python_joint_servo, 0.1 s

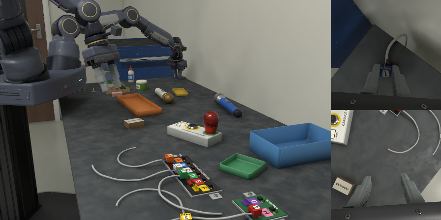R joints 40 22 34 116 118 -38 53, 456 -324 184, 31 -10 -94, -31 -95 0, 51. L joints 44 68 2 38 129 -49 45, 508 714 23, -2 48 -88, 88 -41 -24, 20. Torso joints 573. Base. Camera 796 -1263 399, -18 94 -28, 98 18 -1
right.servo_j([0.703, 0.382, 0.592, 2.018, 2.056, -0.658, 0.918])
right.gripper.move(0.051)
left.servo_j([0.760, 1.184, 0.040, 0.665, 2.256, -0.858, 0.780])
left.gripper.move(0.020)
torso.move(0.573)
base.move(0.000, 0.000, 0.000)

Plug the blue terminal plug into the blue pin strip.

left.servo_j([0.756, 1.154, 0.045, 0.685, 2.256, -0.871, 0.776])
left.gripper.move(0.009)
